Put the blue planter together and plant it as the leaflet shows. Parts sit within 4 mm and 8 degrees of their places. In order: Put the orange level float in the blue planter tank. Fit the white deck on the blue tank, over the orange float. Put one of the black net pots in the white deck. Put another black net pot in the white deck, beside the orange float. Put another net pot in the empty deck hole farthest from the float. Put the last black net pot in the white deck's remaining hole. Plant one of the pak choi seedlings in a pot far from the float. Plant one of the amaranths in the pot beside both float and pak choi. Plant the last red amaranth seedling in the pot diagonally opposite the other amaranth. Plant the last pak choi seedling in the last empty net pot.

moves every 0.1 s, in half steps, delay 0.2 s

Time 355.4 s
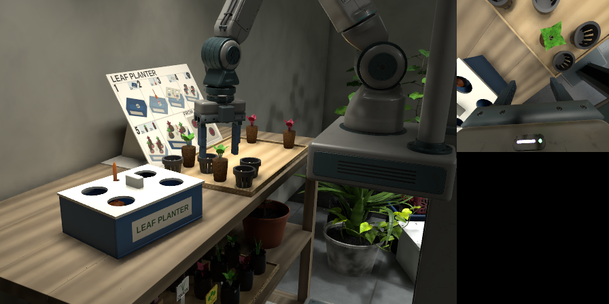C516 R497575499498600499591502542072e537445530

R548528545500516500500
R532526532500510500500
R519522517501506498500
R507516508
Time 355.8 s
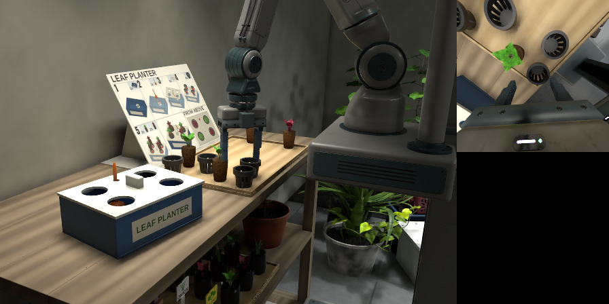C516 R509581510498600499596502529072e541442532

R501510503
hold
R500502500
hold
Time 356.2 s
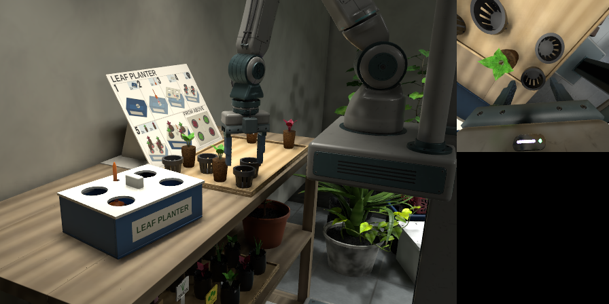C516 R510584512499600500596501528072e539444531

hold
hold
R500508500
R502518501500502500497
R502522501
